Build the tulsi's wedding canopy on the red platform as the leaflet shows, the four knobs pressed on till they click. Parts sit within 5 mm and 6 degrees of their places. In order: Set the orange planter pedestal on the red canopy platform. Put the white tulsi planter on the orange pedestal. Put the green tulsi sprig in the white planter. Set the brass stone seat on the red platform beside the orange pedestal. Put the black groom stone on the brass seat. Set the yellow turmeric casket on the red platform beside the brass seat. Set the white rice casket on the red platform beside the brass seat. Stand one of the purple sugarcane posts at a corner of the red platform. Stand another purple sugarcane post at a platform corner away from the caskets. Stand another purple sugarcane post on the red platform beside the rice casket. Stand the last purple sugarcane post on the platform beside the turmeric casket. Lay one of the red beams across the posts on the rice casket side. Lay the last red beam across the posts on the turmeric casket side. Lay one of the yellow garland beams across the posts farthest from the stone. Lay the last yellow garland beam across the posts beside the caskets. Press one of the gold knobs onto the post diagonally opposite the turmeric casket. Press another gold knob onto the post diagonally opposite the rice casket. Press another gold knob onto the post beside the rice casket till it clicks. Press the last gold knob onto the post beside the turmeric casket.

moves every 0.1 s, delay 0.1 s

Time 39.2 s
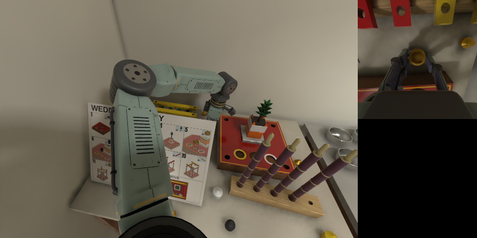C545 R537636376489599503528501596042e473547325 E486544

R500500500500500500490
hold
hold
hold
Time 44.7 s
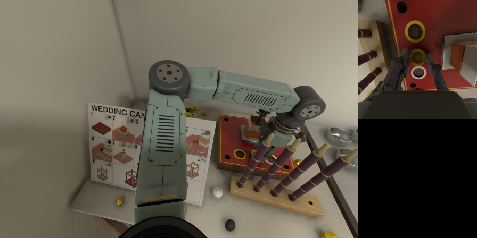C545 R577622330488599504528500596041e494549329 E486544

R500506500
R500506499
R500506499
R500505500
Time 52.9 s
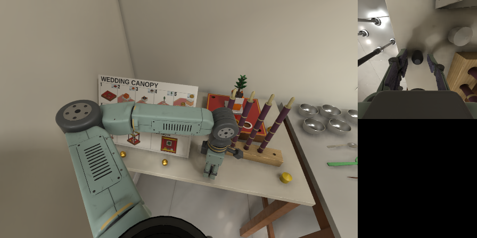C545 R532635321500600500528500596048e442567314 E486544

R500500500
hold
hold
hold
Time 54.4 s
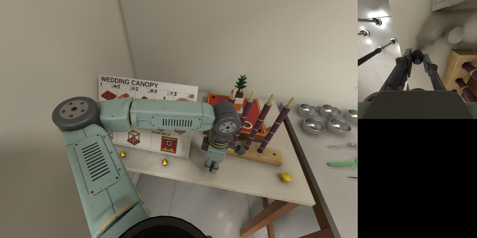C545 R532626322500600500528500596027e442561313 E486544

R498448512
R496445519
R495444526
R495447534
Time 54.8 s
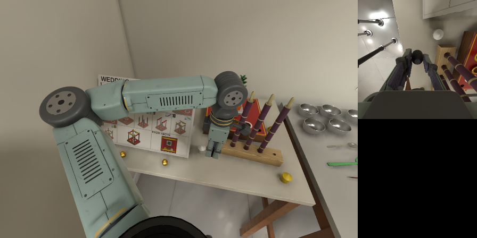C545 R531607326500600500528500596027e442555312 E486544

R495452541
R497462549
R501471555
R510486559
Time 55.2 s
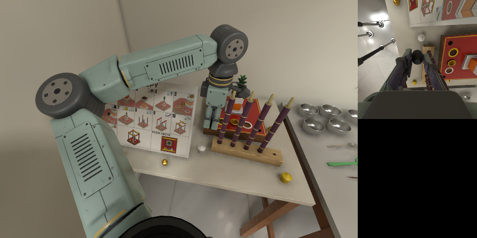C545 R529587343500600499528501596027e446547312 E486544

R520503557
R531520547502499501500
R539532536
R545540526502500500500
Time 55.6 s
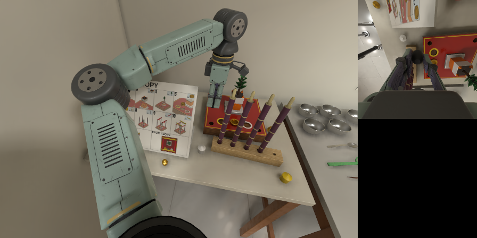C545 R536587365500600499528501596027e461547321 E486544

R546543520
R545542514
R542540510
R536535507
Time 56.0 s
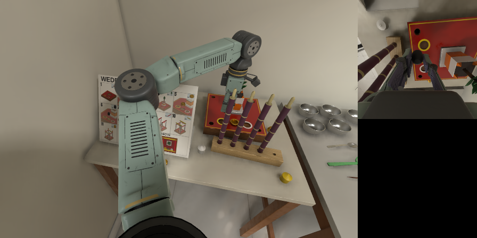C545 R554603374500600499527501596027e478555328 E486544

R528530505
R520522503
R512514502
R506507501
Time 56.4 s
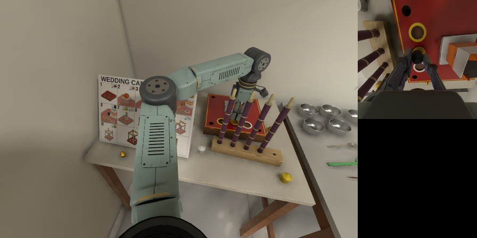C545 R566615376500600500527500596027e488561331 E486544

R502504500
R501502500
hold
hold
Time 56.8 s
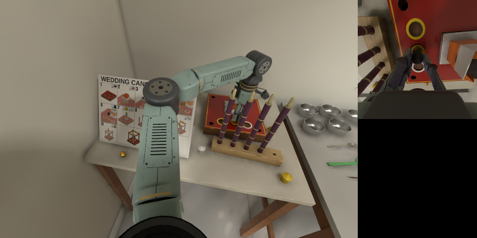C545 R568617376500600500527500596027e490562332 E486544

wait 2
R500502500
R500504500
R501504500
R501504500
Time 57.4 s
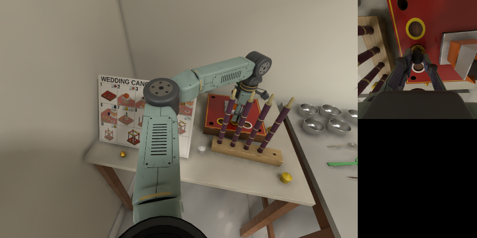C545 R568618376500600500527500596027e490562332 E486544

R500504500
R500505500
R500505500
R500505500
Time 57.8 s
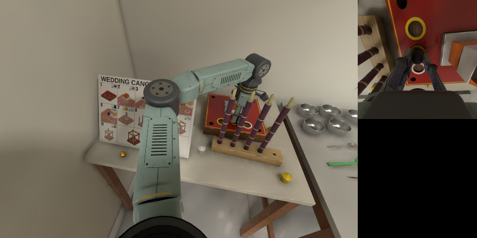C545 R568620376500600500527500596027e490563332 E486544

R500505500
R500505500
R500506500
R500505500
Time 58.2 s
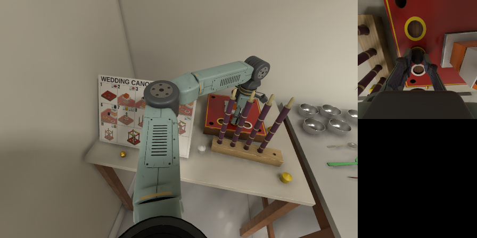C545 R568622376500600500527500596027e490564332 E486544

hold
hold
R500501500500500500518
hold
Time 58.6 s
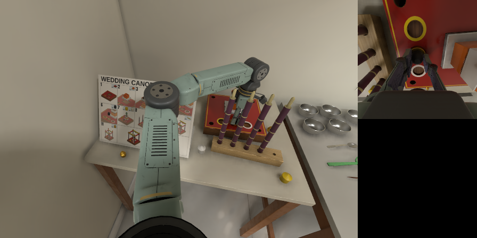C545 R568623376500600500527500596027e490565332 E486544

hold
hold
hold
hold
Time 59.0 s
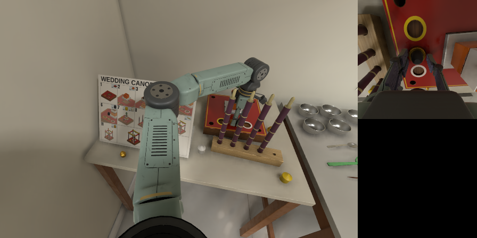C545 R568623376500600500527500596045e490565332 E486544

R500496500
R500488499
R503477498
R507468497
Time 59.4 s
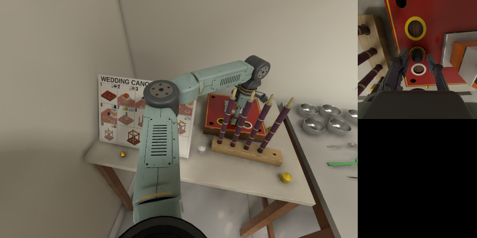C545 R568620376500600500527500596045e490564332 E486544

R517464492500501500510
R529465483499502500500
R541470476500504500500
R549480469500505500500
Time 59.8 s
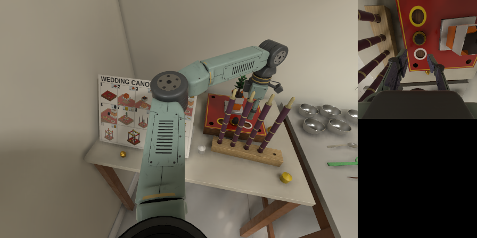C545 R577606371500600500529500596052e495557331 E486544

R552489464500506500500
R551496460500506500500
R546501455500507500500
R539504448500507500500
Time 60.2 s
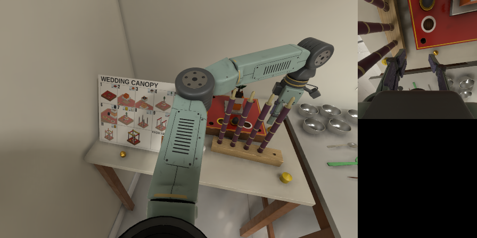C545 R598602356500600500537500593055e511554329 E486544

R527507444500507500500
R516511441500507499500e505505500
R505518441500507499500e498509503
R497525445499506500500
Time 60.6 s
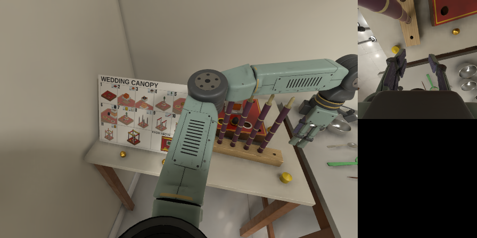C545 R608606329500600501548499588055e518555328 E486544

R492529454499504500500
R491529466499502500500
R491525476499501500500
R494519485499501500500
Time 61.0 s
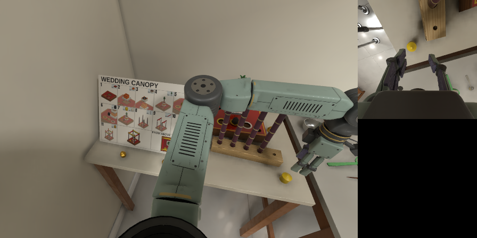C545 R605617315500600501551500586055e517559329 E486544

R496512492
R499506497
hold
R500501500
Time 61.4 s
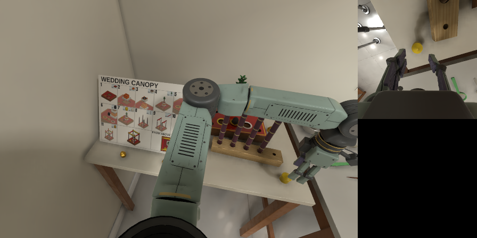C545 R604621312500600500552500586055e515561330 E486544

hold
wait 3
R498509501
R497517502
R497522502
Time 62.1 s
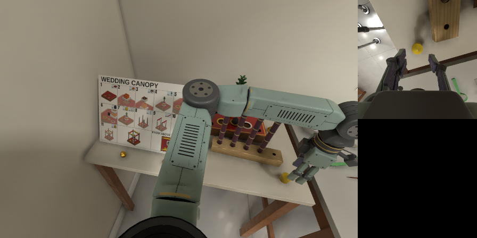C545 R604624312500600500552500586055e515562330 E486544

R498520501
R498519501
R498517501
R499514501
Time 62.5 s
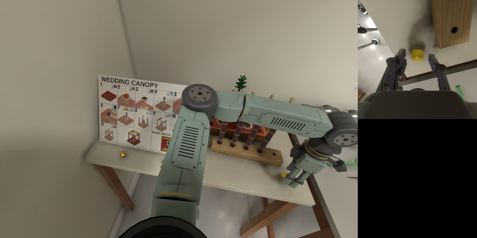C545 R603632312500600500552500586055e514566331 E486544

R499512501
R499507500
hold
hold
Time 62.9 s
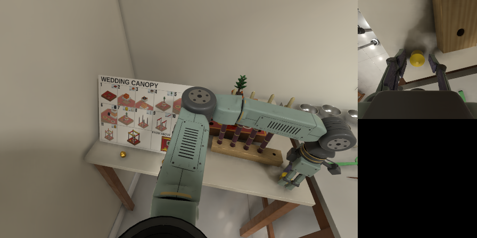C545 R602636312500600500552500586055e514568331 E486544

R500500500500500500471
hold
hold
hold
hold
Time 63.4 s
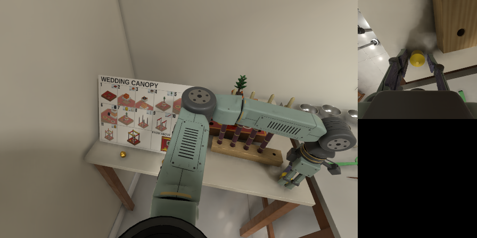C545 R602636312500600500552500586044e514568331 E486544

hold
hold
hold
R500500501500500500493
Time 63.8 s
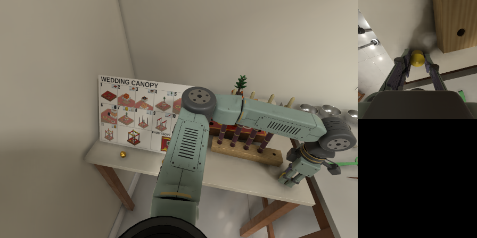C545 R602636312500600500552500586032e514568331 E486544

R500500501500500500504
hold
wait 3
R500491500
R500481500
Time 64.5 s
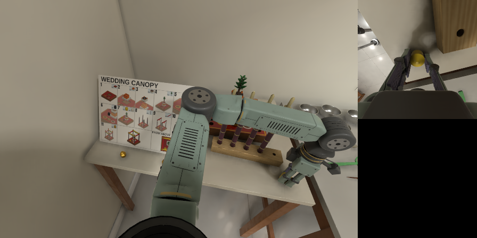C545 R602636313500600500552500586032e514568331 E486544

R502471503
R503466507
R507459517
R510457528
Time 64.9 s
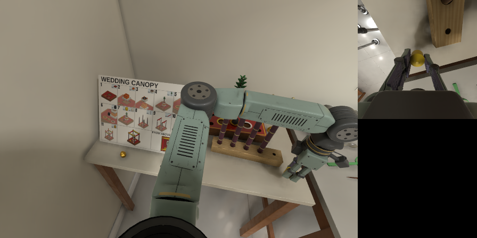C545 R603624315500600500552500586032e514561330 E486544

R513462541
R513471551
R508480558
R500486561
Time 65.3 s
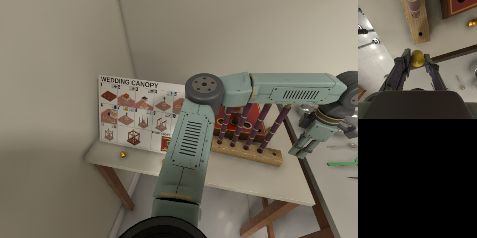C545 R608610330500600499552501585032e518557329 E486544

R487490560
R475492557
R463494553
R456496545
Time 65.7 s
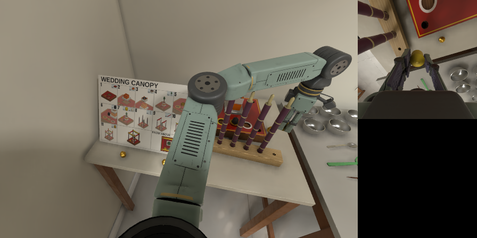C545 R603605355500600499552501586032e518556328 E486544

R450498538
R445501533
R441505527
R442509520
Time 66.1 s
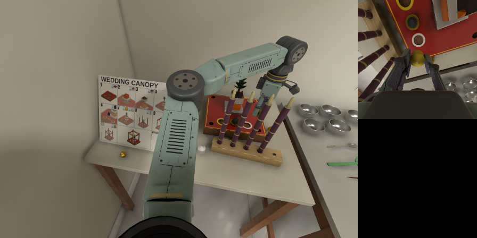C545 R583604371500600500552500586032e503556331 E486544

R444516515
R450522511e457515498
R464527506
R477528503
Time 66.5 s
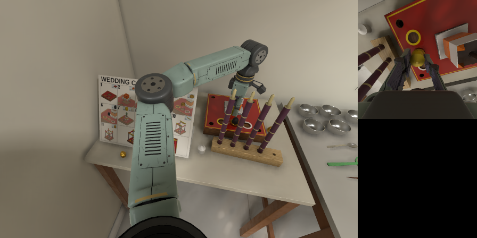C545 R560610378501600500552499586032e484559331 E486544

R489523501
R496515500
R499509500
R500504500
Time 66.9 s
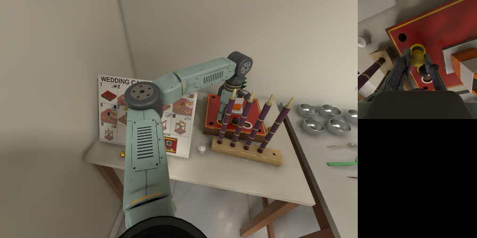C545 R554619379500600500552500585032e478564330 E486544

hold
R500500500
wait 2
R500501500
R500502501
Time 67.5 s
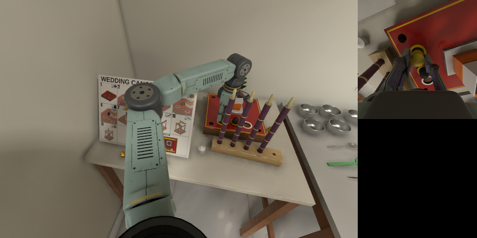C545 R554621379500600500552500586032e478565330 E486544

R500503501
R500504501
R500505500
R500505500
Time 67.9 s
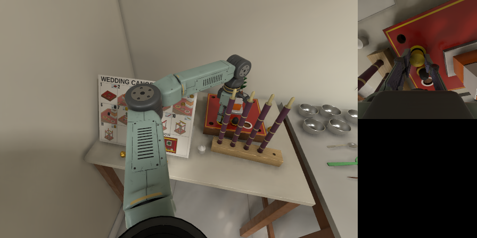C545 R554622379500600500552500586032e478565330 E486544

R500506500
R500506500
R500506500
R500506500
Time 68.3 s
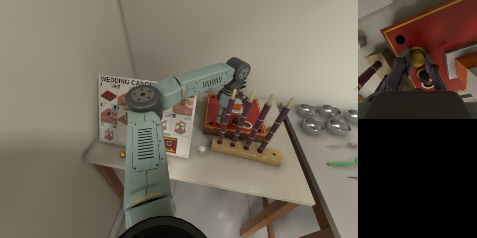C545 R554624379500600500552500586032e478566330 E486544

R500505500
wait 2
R500501500
R500500500500500500519
hold
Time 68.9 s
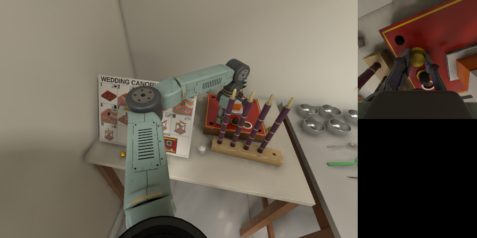C545 R554626379500600500552500586032e478567331 E486544

hold
hold
hold
hold
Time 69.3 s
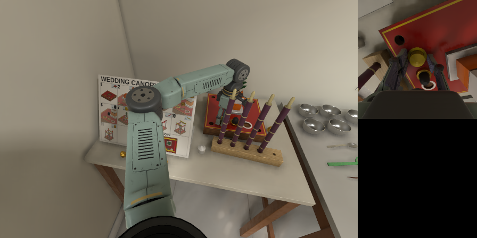C545 R554626379500600500552500586051e478567331 E486544

R500498500
R500492500
R500483500
R499473499500502501500
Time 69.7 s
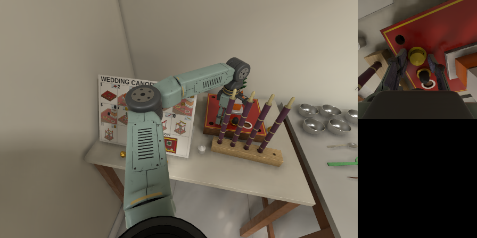C545 R554623379500600500552500586051e478567330 E486544

R498465498501503501504
R495456496501504502500
R492450494501506503500
R487446489502508503500
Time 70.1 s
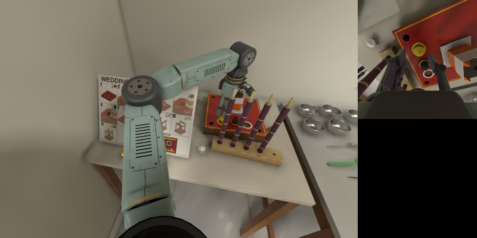C545 R552608378498600501556500583055e478559329 E486544

R481447485503509503500
R474453479503509503500
R467460473502510504500
R461475467502510504500
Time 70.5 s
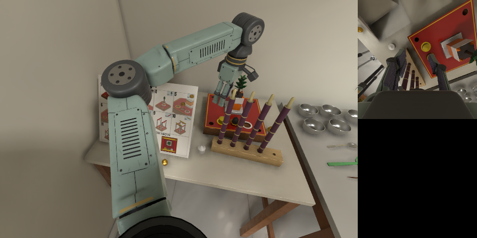C545 R543587371494600506566499575055e472547325 E486544

R458490464503510504500
R459508461503510504500
R465524462502510504500
R478539466502510503500e466521486
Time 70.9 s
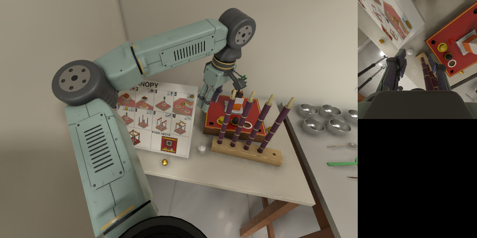C545 R527584356490599513577499564055e454543315 E486544

R491549471502509503500e477525494
R501554476502508503500
R508552482502507502500
R511545487502506501500
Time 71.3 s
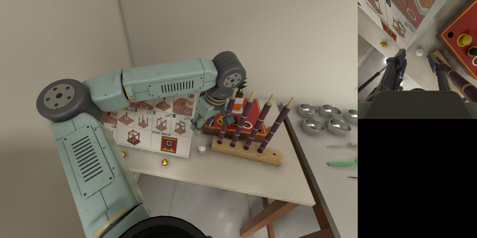C545 R524604344488598518584500554055e444551312 E486544

R510537491501504500500
R507525495500502500500
R505516497500502500500
R503509499
